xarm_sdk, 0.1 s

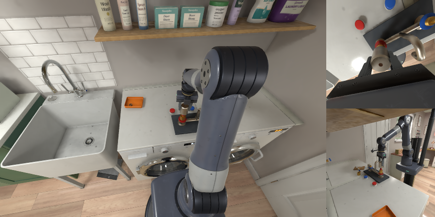R 481 -69 174, 0 0 -100, -24 -97 0, 47. Camera 19 140 722, 66 -11 -75, -17 -99 0
arm.set_servo_cartesian([481.2, -68.5, 173.8, -179.9, -0.2, -13.8])
arm.set_gripper_position(366)

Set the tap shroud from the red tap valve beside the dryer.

arm.set_servo_cartesian([481.1, -60.1, 199.4, -179.9, -0.1, -13.3])
arm.set_gripper_position(279)
